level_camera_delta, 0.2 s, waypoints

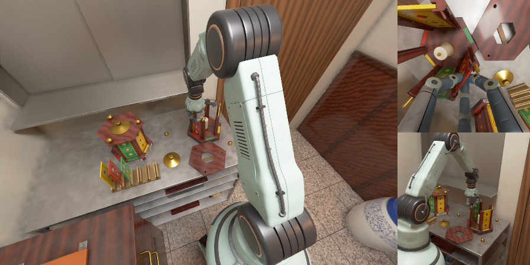R -14 585 560, 1 100 5, -66 4 -75, 4, tips 0 -12 147, 7 6 147, -6 6 147. Base. Head -34 51. Camera 756, 0 78 62, 100 0 0

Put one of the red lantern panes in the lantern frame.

R501500500500499499517t500494500i508503500m490503500 B500500500 E501500
